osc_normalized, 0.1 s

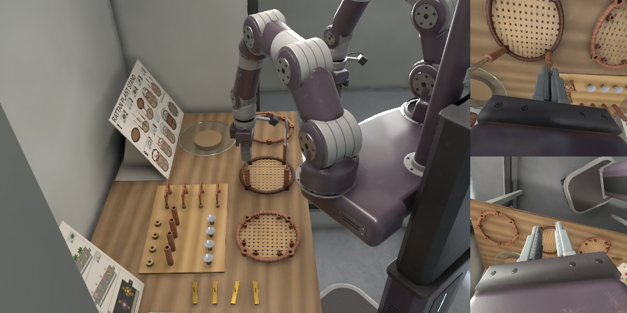R 372 -181 265, -1 0 -100, -96 27 1, 27. L 451 108 144, 0 0 -100, -70 72 0, 7. Base. Camera -391 744 1010, 63 -44 -63, -61 -79 -5

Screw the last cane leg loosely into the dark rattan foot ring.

[0.067, 0.072, -0.035, -0.003, -0.012, 0.341, 0.43, 0.000, 0.000, 0.000, 0.000, 0.001, -0.346, 1.00, 0.000, 0.000, 0.000]
